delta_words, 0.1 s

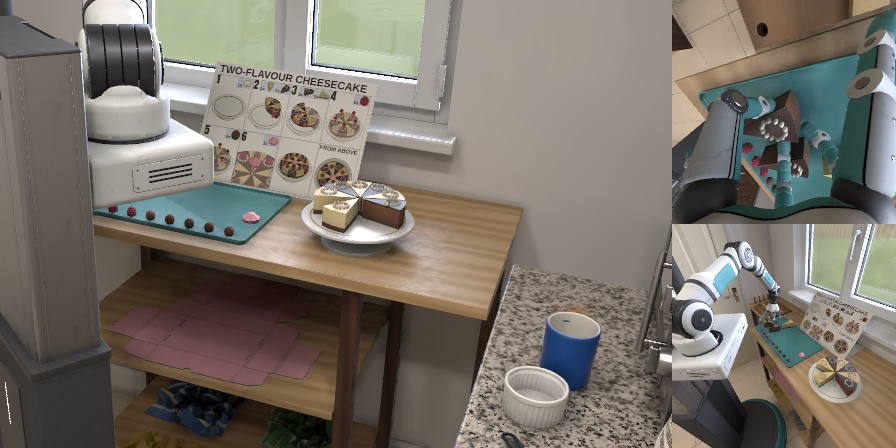R -532 684 1775, -6 98 -20, 100 6 1, 46, tips 0 -31 146, 110 -36 132, 18 24 147, -19 26 146, -113 -37 129. Base. Camera 727, 2 41 91, 100 -6 0

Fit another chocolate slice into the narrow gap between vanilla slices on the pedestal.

R close 6t500502500i503499497m498497500r500499500l500500500 B500500500
